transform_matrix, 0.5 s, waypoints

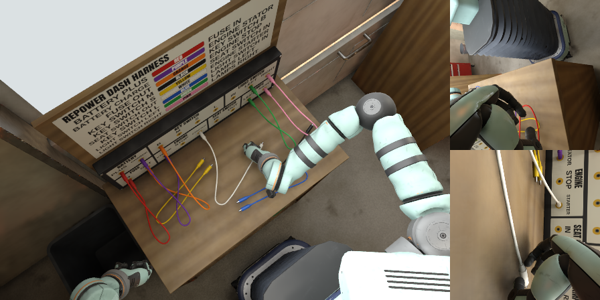R 521 -138 1, 24 -55 -80, 91 42 -2, 11, tips 14 23 91, 14 56 91, 5 36 62. L 445 344 144, 60 3 -80, 52 74 42, 10, tips 14 -23 90, 14 -56 91, 5 -36 63. Base. Camera 302 155 1075, 25 -18 -95, -59 -81 0
right matrix: -0.346 0.907 0.241 0.521 0.718 0.422 -0.554 -0.138 -0.604 -0.019 -0.797 0.001; gripper: 0.011; thumb: 0.014 0.023 0.091; index: 0.014 0.056 0.091; middle: 0.005 0.036 0.062
left matrix: -0.604 0.523 0.601 0.445 0.671 0.741 0.028 0.344 -0.431 0.420 -0.799 0.144; gripper: 0.010; thumb: 0.014 -0.023 0.090; index: 0.014 -0.056 0.091; middle: 0.005 -0.036 0.063
base: 0.000 0.000 0.000

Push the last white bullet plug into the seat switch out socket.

right matrix: -0.340 0.907 0.250 0.522 0.726 0.422 -0.543 -0.138 -0.598 -0.003 -0.801 0.000; gripper: 0.003; thumb: 0.014 0.028 0.090; index: 0.014 0.051 0.091; middle: 0.005 0.037 0.062
left middle: 0.005 -0.037 0.063
